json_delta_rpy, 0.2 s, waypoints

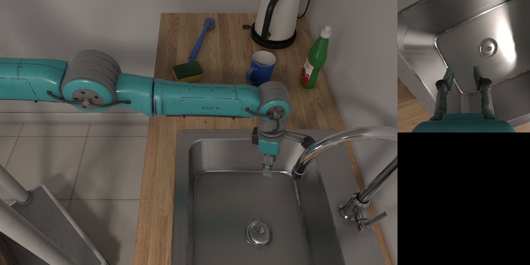R 896 -640 930, 1 -19 -98, -91 -40 7, 43. Camera 434 -804 1683, 43 41 -81, 70 -71 1

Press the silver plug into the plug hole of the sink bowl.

{"done": true}
